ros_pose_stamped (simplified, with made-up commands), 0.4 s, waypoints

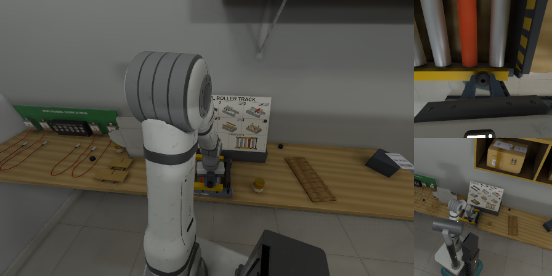R 83 -337 92, 0 0 -100, -94 -33 0, 28. Base. Head -70 39. Camera -47 69 698, 26 -73 -63, -94 -34 0
pose: {position: {x: 0.0827, y: -0.3366, z: 0.0920}, orientation: {x: -0.817, y: 0.577, z: -0.001, w: 0.001}}
gripper: {position: 0.0281}
base: {forward: 0.0000, left: 0.0000, turn_left: 0.000}
head: {pan: -1.226, tilt: 0.676}

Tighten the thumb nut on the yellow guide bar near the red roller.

pose: {position: {x: 0.0827, y: -0.3366, z: 0.0918}, orientation: {x: -0.812, y: 0.584, z: -0.001, w: 0.001}}
gripper: {position: 0.0381}
head: {pan: -1.224, tilt: 0.677}
